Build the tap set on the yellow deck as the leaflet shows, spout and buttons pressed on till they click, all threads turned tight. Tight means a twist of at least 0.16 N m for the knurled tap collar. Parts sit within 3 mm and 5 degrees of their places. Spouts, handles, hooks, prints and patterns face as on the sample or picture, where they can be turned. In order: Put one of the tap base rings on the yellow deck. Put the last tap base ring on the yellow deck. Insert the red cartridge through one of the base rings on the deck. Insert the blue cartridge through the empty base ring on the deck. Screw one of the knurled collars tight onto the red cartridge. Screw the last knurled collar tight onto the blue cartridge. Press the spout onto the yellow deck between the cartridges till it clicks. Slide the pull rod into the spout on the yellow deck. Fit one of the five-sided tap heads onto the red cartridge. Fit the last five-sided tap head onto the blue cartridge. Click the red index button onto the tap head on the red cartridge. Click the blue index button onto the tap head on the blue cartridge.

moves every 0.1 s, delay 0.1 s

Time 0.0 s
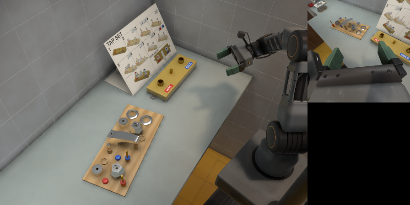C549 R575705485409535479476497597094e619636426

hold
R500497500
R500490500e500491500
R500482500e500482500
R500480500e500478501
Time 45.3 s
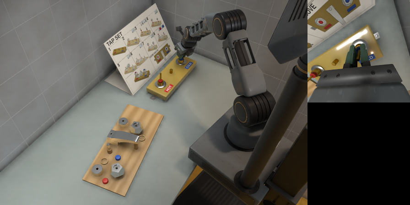C549 R539753556478593531582500558017e573652478

hold
hold
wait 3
R500493500500500500530
R500483499
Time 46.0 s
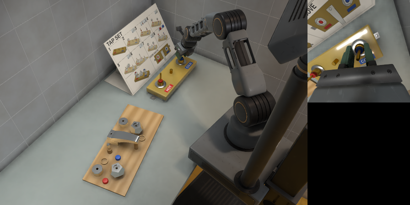C549 R539753555479593531582500558029e573652478

R499468497500498500500
R495458493499494500500
R486464481498481499500
R476479467498468497500
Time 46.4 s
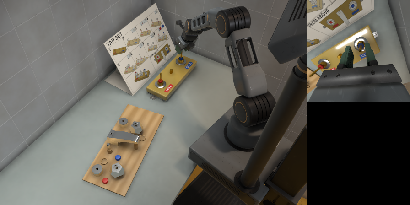C549 R538741554477593530579500561038e574646473

R471491460498462496500
R472498459498461496500
R473503459498461496500
R472504459498461496500
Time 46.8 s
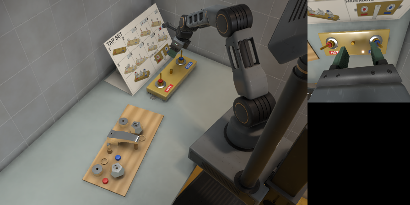C549 R527735538471595513539499592059e572641467

R472505459499462496500
R473506459500462496500
R474506460500461496500
R475505460501461496500
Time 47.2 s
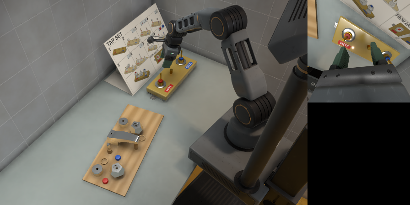C549 R515737521474597496482499598059e566640463

R474505461502461496500
R474505461503461497500
R474505461503462497500
R475505462503462497500
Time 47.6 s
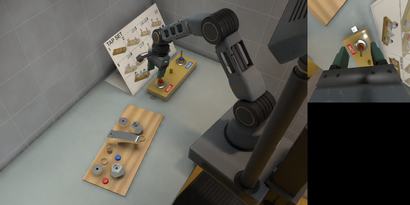C549 R503739504486598487430499572059e558641458

R474505463503462498500
R474506463503462499500
R474505462504462500500
R474505462504462500500
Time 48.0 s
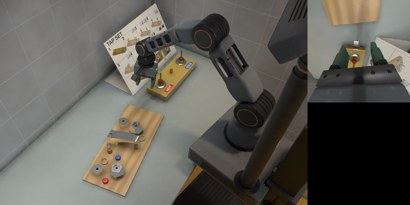C549 R492742487497599487402499522059e550642452

R474505463504462500500
R473507464504462501500
R473509464504462502500
R473512463504462503500
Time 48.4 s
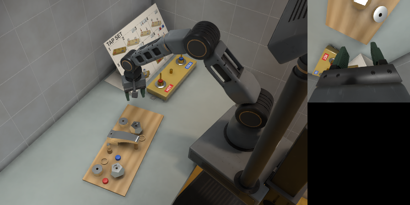C549 R480744471502600494406500465059e542644444

R475518466503465503500
R478522470502470502500
R486521481501481502500
R494516492500492501500
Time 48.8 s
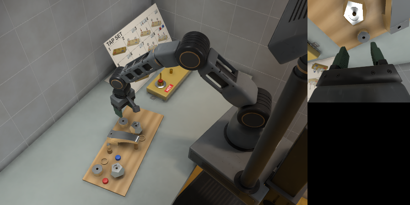C549 R469752456500600499437500422059e535650437

R499509499
hold
R500500500500500501500
hold
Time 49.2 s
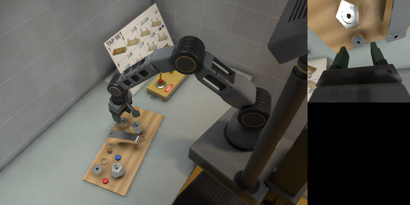C549 R468756454500600500443499418059e532652436

R500500500500500500500
R500500500
hold
hold
R501506500
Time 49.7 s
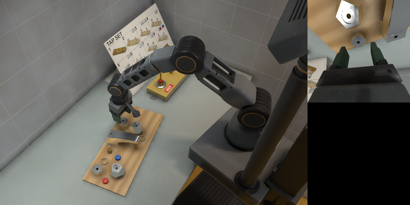C549 R468756454499600500443499418059e533652436

R501513501
R500521501500499499500
R500525500
R500522500
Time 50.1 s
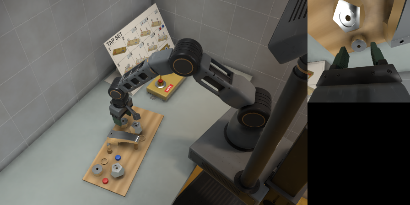C549 R468764454500600500444500417059e529657437

R500514500
hold
hold
R500500500
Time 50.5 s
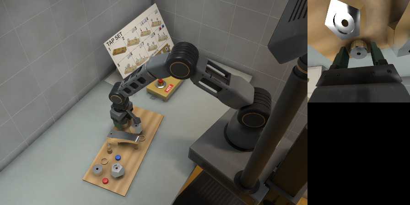C549 R468768454500600500444500417059e528659437

hold
R500500500500500500460
R500499500500500500460
R500499500500500500460
R500500500
R500500500500500500460
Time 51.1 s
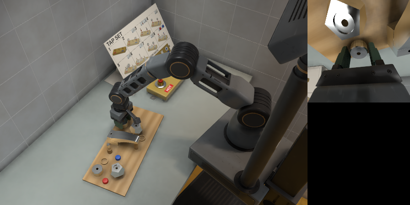C549 R468768454500600500444500417046e528659437

R500500500500500500460
R500500500500500500490
R500500500500500500490
R500500500500500500490
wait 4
R500492500
R501483501500499500500
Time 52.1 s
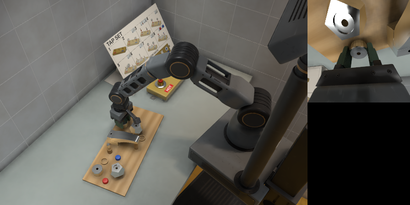C549 R468768454500600500444500417043e528659437

R506472508500491500500
R511466515500481500500
R517470523500471500500
R522478528500463500500
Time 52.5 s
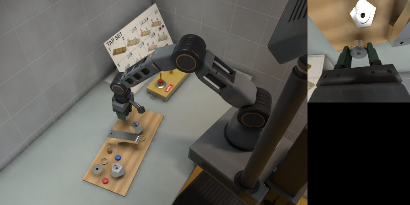C549 R471756458500600500461500408043e533652438

R523484531500460500500
R523486531500460500500
R523487531500460499500
R523488531501460499500
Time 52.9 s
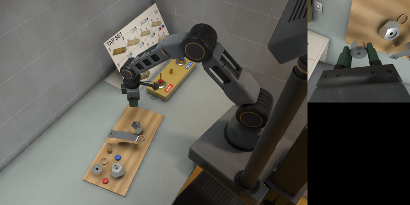C549 R481748472499600499519499402043e541645443

R523489531501459500500
R523488530500459500500
R523488531500460500500
R522488531500460500500
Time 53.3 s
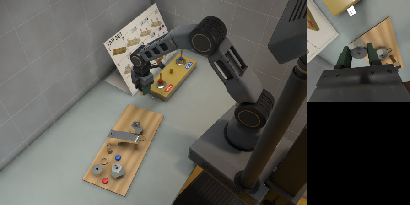C549 R491743485500600499571500430043e548642447

R523489530501459500500
R522488530501459500500
R523489530500460500500
R522490531500460500500
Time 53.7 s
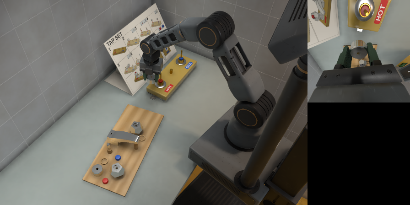C549 R501738498499600500599501483043e554639452

R521493529501462500500
R519496526501466500500
R513500518500476500500
R507503510500486500500
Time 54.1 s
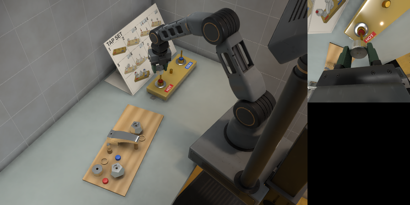C549 R510736510499600500594501535043e559639456

R503503504
hold
R501500500500500500500
hold
hold
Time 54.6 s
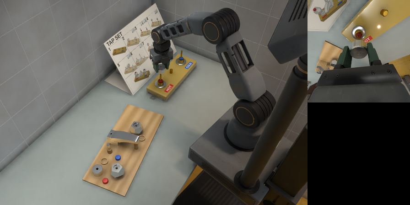C549 R512737512499600500591501543043e559640458

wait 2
R499506499
R499513499
R499519499500500499500
R500520500
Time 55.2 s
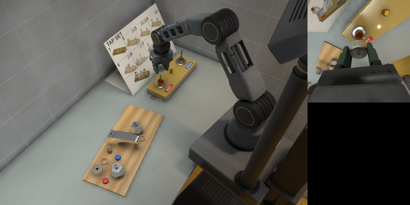C549 R511740511499600500591501542043e559641459

R500518500
R500516500
R500520500
R500525500
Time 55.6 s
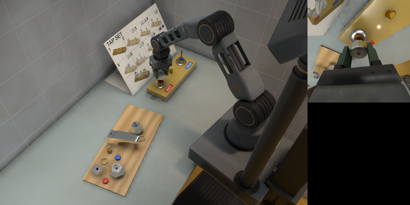C549 R511749511500600500591500542043e555646462

R500523500
R500516500
R500508500
hold
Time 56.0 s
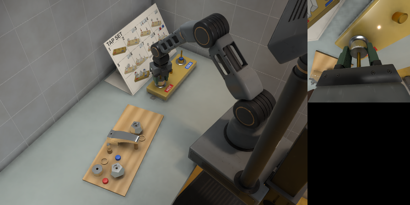C549 R511757511500600500591500542043e553649464

hold
R499502500500506500500
R499502500500515500500
R499502500500529500500
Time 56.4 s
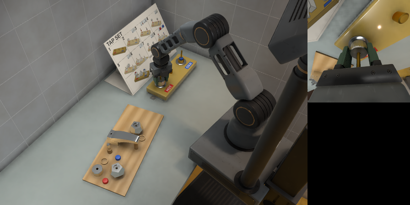C549 R512757511500600500593500537043e553649464

R499502500500542500500
R499502500500551500500
R499502500500557500500
R499502500500559500500
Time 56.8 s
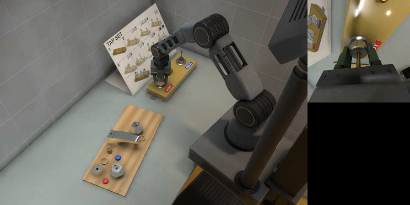C549 R512757511500600500599500484043e553649464

R499502500500559500500
R499502500500559500500
R499502500500559500500
R499502500500560500500
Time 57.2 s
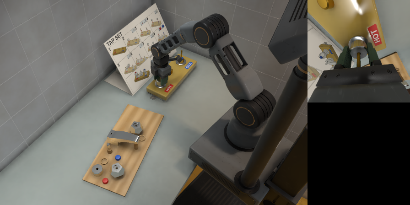C549 R512757511500600500551500414043e553649465

R499502500500559500500
R499502500500559500500
R499501500500559500500
R499501500500560500500
